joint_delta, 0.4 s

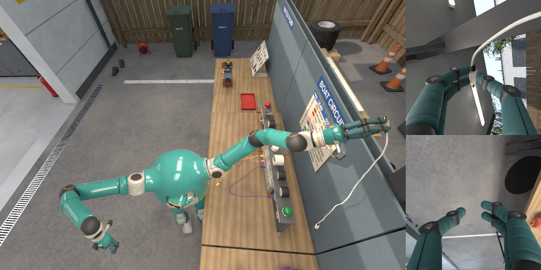R joints 125 109 -80 126 110 -100 -27, 341 -369 1155, 21 -9 -97, 33 94 -2, 28, tips 0 -23 145, 12 22 147, -12 22 147. L joints 29 135 15 64 26 -52 37, 302 690 1736, 31 80 52, -13 58 -81, 9, tips 0 13 145, 12 -13 146, -12 -13 146. Torso joints 467. Base. Camera 572 131 2197, -62 6 -78, 18 98 -7

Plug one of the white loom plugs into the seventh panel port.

R500500500500501500500500t500501500i500500500m500500500 L384537539368433645594491t500473485i500520491m500521490 B500500500
